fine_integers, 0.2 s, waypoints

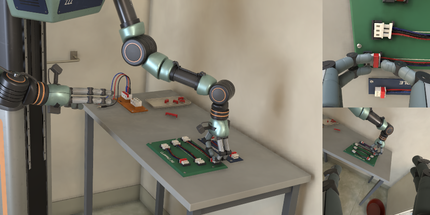R 247 -134 279, 47 83 -29, 84 -32 45, 126, tips 0 -75 146, 12 74 147, -12 74 147. L 499 233 22, 0 -1 -100, -79 61 0, 14, tips 0 16 130, 12 -15 131, -12 -15 131. Base. Camera 923 -1211 736, -38 86 -34, 90 42 6
24696,-13400,27929,-16395,-15909,-16287,12610,0,-7490,14558,1152,7365,14673,-1151,7365,14673,49928,23262,2224,13890,-28122,50,1413,0,1622,12967,1152,-1478,13089,-1152,-1523,13117,0,0,0

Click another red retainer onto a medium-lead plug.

24705,-13407,27924,-16389,-15920,-16301,12610,0,-7487,14560,1151,7360,14675,-1151,7360,14675,49717,23591,3623,14202,-28289,179,1441,0,1643,12974,1151,-1492,13082,-1151,-1580,13110,-12,9,-1
